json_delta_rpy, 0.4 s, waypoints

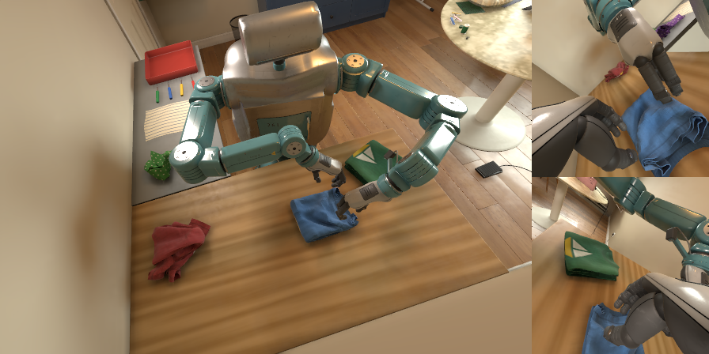R 431 103 108, 0 0 -100, 28 96 0, 32, tips 15 23 125, 21 70 125, 4 71 125. L 546 152 108, 1 -8 -100, -17 98 -8, 33, tips 15 -23 125, 22 -71 125, 4 -72 125. Base. Camera 859 -45 818, -55 -5 -83, 8 99 -12

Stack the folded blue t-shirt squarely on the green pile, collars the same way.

{"right": {"position": {"x": -2.6, "y": -36.2, "z": 3.0}, "rotation": {"roll": 0.9, "pitch": 1.1, "yaw": -27.3}, "grip": 0.40, "thumb": {"thumb_x": 0.1, "thumb_y": -3.2, "thumb_z": 0.0}, "index": {"index_x": 0.0, "index_y": 2.9, "index_z": 0.0}, "middle": {"middle_x": 0.0, "middle_y": 2.9, "middle_z": 0.0}}, "left": {"position": {"x": 5.9, "y": -19.2, "z": 0.1}, "rotation": {"roll": 1.6, "pitch": 1.5, "yaw": -1.4}, "grip": 0.40, "thumb": {"thumb_x": 0.1, "thumb_y": 2.4, "thumb_z": -0.1}, "index": {"index_x": 0.0, "index_y": -2.2, "index_z": 0.0}, "middle": {"middle_x": 0.0, "middle_y": -2.4, "middle_z": 0.0}}, "base": {"forward": -0.2, "left": -0.1, "turn_left": 0.0}}
